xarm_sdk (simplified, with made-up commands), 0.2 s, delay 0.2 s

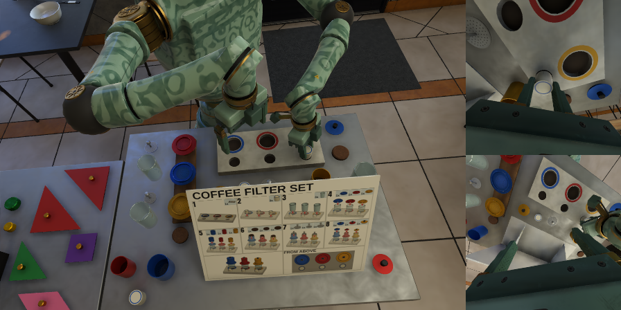R 428 -238 281, 0 0 -100, 0 100 0, 110. L 497 -50 61, 19 4 -98, -19 98 0, 34. Base. Camera 730 -496 838, -43 30 -85, 69 72 -9
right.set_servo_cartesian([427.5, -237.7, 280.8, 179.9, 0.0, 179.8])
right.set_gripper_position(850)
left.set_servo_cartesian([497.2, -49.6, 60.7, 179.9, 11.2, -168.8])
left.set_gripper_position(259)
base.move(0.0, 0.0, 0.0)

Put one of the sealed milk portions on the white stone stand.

right.set_servo_cartesian([427.5, -237.7, 280.7, 179.9, 0.0, 179.8])
left.set_servo_cartesian([497.2, -48.7, 49.4, 179.9, 11.2, -168.8])
left.set_gripper_position(215)
base.move(0.0, -0.3, 0.0)
